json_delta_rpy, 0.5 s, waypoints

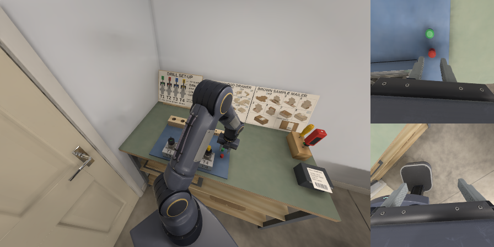R 391 -279 1197, 0 0 -100, 0 -100 0, 110. L 467 263 938, 0 0 -100, 43 -90 0, 35. Base. Head 54 45. Camera 21 65 1597, 42 57 -71, 80 -59 0

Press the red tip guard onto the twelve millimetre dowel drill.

{"right": {"position": {"x": -0.1, "y": 0.0, "z": 0.0}}, "left": {"position": {"x": -0.4, "y": 0.6, "z": -27.2}, "rotation": {"roll": -0.1, "pitch": -0.3, "yaw": 0.0}}, "head": {"pan": -0.1, "tilt": 0.0}}
